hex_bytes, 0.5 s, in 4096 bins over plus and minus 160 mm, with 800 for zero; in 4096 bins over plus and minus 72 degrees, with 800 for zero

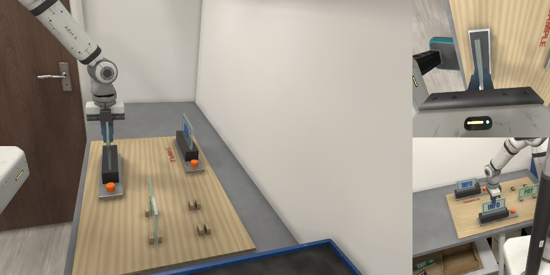R -288 436 809, 0 100 0, 95 0 30, 8. Base. Camera 576, 4 45 89, 100 -8 0

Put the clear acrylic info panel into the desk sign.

801800890800800800FFF800800800
